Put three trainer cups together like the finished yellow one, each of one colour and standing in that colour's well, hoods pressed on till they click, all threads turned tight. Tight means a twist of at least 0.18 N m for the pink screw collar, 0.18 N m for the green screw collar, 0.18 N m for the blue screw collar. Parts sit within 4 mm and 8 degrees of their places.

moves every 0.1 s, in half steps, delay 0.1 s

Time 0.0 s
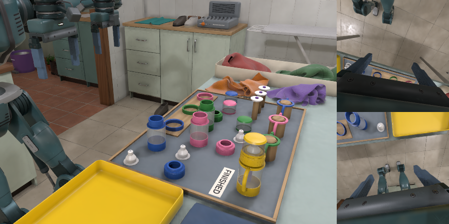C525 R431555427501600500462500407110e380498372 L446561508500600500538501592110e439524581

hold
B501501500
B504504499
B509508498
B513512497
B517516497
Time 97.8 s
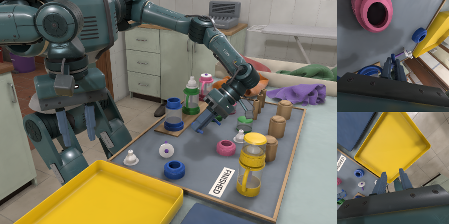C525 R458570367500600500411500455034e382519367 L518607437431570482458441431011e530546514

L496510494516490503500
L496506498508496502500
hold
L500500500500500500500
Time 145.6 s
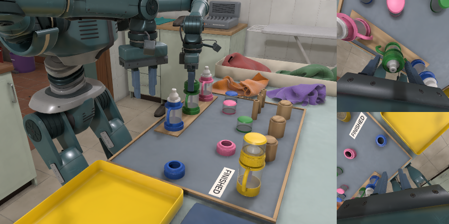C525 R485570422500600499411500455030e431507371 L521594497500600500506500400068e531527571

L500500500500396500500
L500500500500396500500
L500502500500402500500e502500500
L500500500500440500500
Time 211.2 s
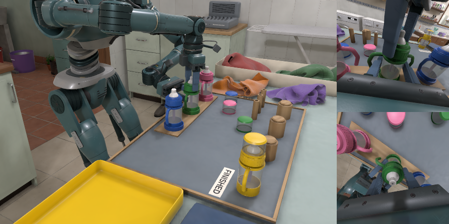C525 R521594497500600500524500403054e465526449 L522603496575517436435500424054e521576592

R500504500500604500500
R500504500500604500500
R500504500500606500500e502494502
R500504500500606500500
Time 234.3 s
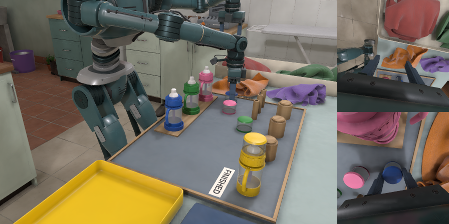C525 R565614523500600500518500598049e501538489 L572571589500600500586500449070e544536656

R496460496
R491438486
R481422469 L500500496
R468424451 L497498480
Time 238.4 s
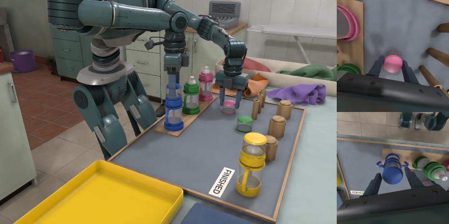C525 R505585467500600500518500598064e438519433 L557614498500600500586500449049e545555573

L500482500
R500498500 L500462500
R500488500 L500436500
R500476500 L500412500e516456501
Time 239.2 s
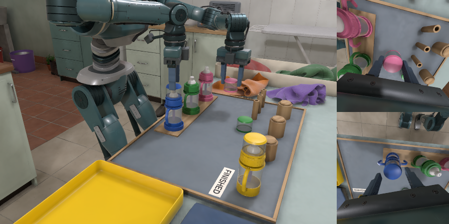C525 R505579467501600500518500598058e438516433 L556586499500600500586500449049e550541575

L461436560500500500500e532464555
R500502500 L449460578e535460572
R500508500 L442480586e531462579
R500514500 L442492586e523468573
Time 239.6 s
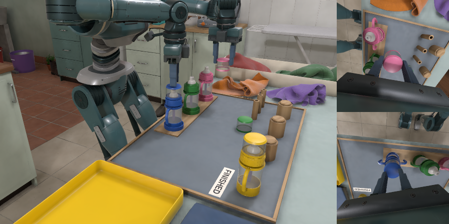C525 R505579467501600500518500598026e438517433 L547574513501600499586499449049e557533589

R500518500 L453504572
R498522500 L466514553
R498532500 L481514527
R498538500502500502500 L494510508
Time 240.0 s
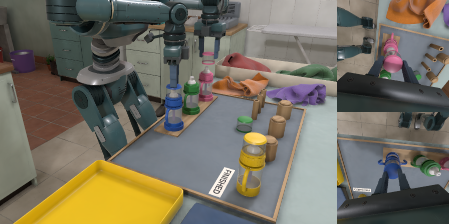C525 R505580467501600499518500598026e438517433 L538575528501600500586499449049e559533599

R498540500
R498542500 L504504496
hold
R498540500
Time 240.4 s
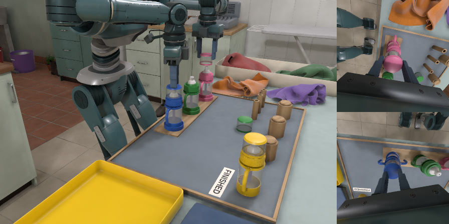C525 R505580467502600499518501598026e438518433 L537575528500600500586499449049e559533599

R498522500
R502504498e506496502
R528492497e524488505
R558484497500500500540e548484510
R580494497500500500540
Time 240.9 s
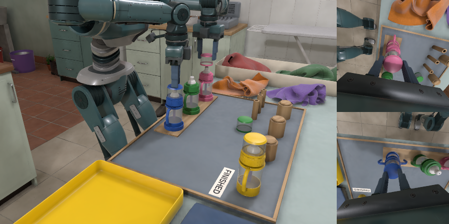C525 R509579466500600500518500598027e444516434 L538576528500600500586500449049e559533599

R592514496500500500538
R596526492
R596528492
R598526494
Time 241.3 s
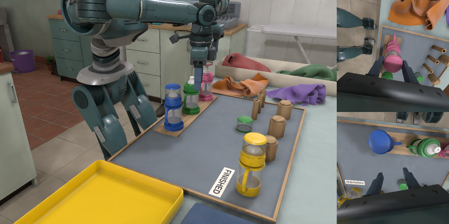C525 R529582465499600500518500598063e462518440 L538575528500600500586500449049e559533599

R598526494
R596530494
R594536494
R586550494
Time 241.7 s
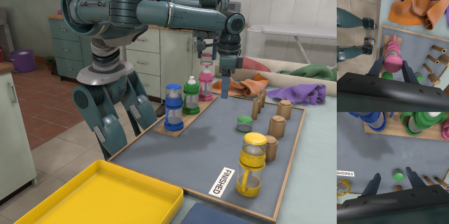C525 R550588465499600501518500598070e480524452 L538575528500600500586500449049e559533599

R574562495
R548564496
R524556497
R508536496
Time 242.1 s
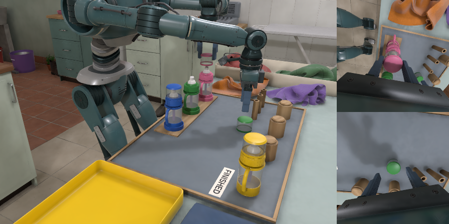C525 R564600464499600501518499598070e490533465 L538576528500600500586500449049e559533599

hold
R500502500
hold
hold
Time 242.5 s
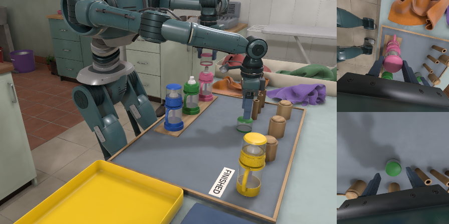C525 R564604464500600500518500598070e490534465 L538576528500600500586500449049e559533599

L502516502
L502530502
L500536502
L500534500
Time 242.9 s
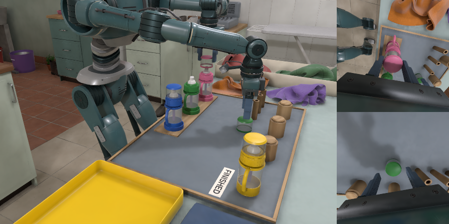C525 R564604464500600500518500598070e490534465 L538580528500600500586500449050e559536600

L500524500
L500516500
L500512500
L500510500
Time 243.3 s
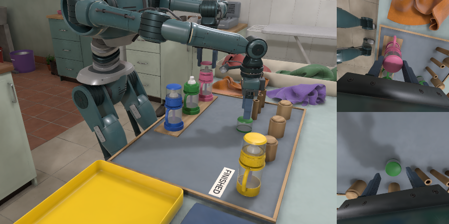C525 R564604464500600500518500598070e490534465 L538584528500600500586500449050e558538600

hold
L500504500500500500514
hold
hold
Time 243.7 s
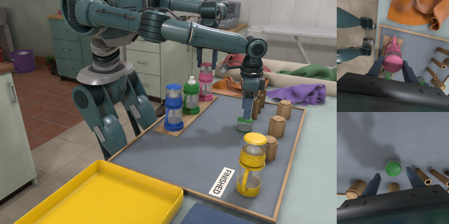C525 R564604464500600500518500598070e490534465 L538586528500600500586500449058e558538600

R500500500
L500496500
L500486500
L500476500
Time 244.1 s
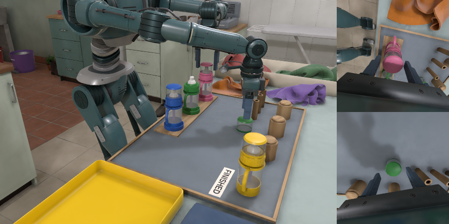C525 R564604464500600500518500598070e490534465 L538585528500600500586500449064e558538600

L500470500
R500504500 L500472500500500502462
R502518502 L500482500
R502532502 L500494500500500500500
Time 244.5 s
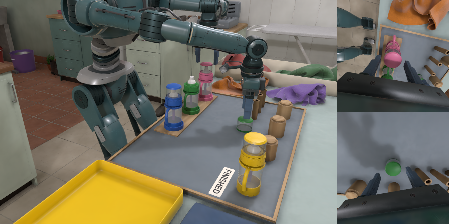C525 R564604464500600500519500598070e491535466 L538579528499600500586500449059e559535600

R502540502
R500538500
R500528500 L500506500
R500514500500500498476 L500514500
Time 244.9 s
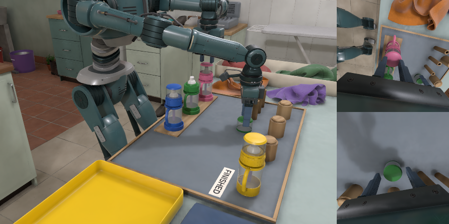C525 R564612464500600500519500598070e492540469 L538579528500600500586500449026e559535600

R500506500 L500520500
L500522500
L502532502
L502538502
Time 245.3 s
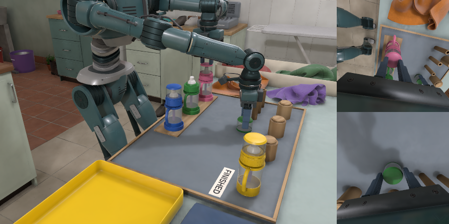C525 R564613464501600500519500598051e491540468 L538580528500600499586499449026e559536600

L500540500
R502500498 L500542500
R502484498
R504464498 L500540502
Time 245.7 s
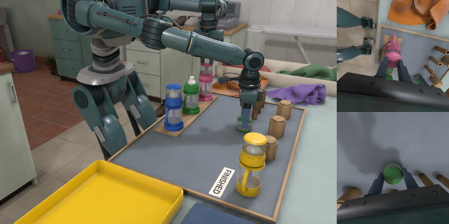C525 R564613464501600500519500598049e491539467 L538580528500600499586499449026e559536600

R502436500500500502500 L500526502
R496416504 L502506504
R481406513 L503478514
R465408526e464434456 L505448530500500500540e505468524
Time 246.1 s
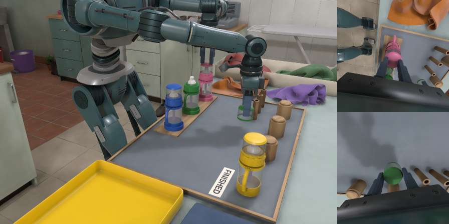C525 R563598465500600500518500598049e488529461 L538580529499600500586501449026e559536601

R448422542 L508436550500500498540e508458550
R434438551 L511442569500500500540e505450568
R427454557 L513452573500500500540
R423462561 L511460569500500500532e495470570
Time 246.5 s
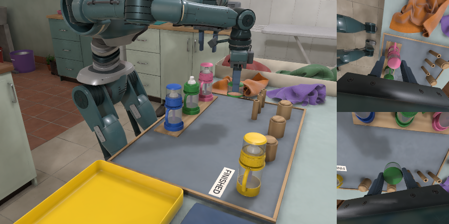C525 R551582474501600499518500598049e478517452 L540567541500600500586500449053e560526614

R421468563 L510478552
R421470563 L507494534
R421472565 L503502516
R423478563e476474489
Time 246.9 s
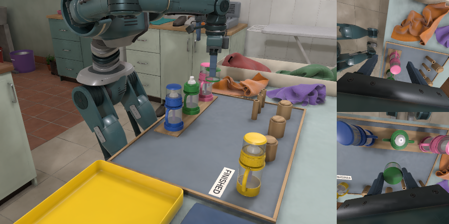C525 R534574488501600499518500598049e470512446 L542563551500600500586500449080e558525623

R438498549
R456518534
R479520517
R496510506 L500500500
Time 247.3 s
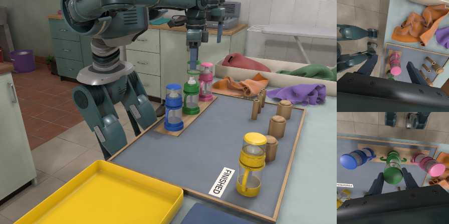C525 R521574497500600500518500598049e468511445 L542564551500600500586500449080e558524623

hold
hold
hold
R500516502
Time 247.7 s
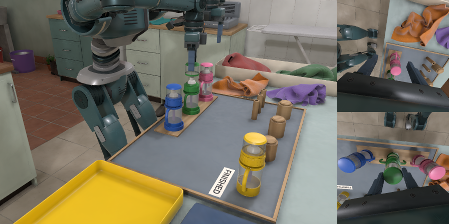C525 R521575497500600500518500598049e468511445 L542564551500600500586500449080e558524623

R498530502
R498534502
R500532500
R500524500
